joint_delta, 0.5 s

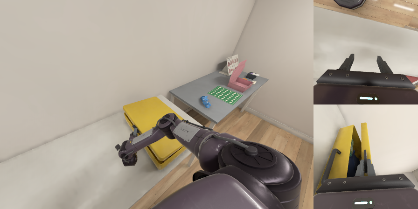R joints 61 12 -113 66 -60 -100 -75, 591 -187 167, 82 -56 -9, 0 -16 99, 8. L joints 55 84 -81 134 -63 -32 140, 345 299 206, 26 4 -96, -14 99 0, 70. Torso joints 865. Base. Head -35 40. Camera 127 -48 806, 62 -44 -65, -57 -82 0

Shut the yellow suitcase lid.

R474431438393534528487499 L500501500500501500499500 B500500500
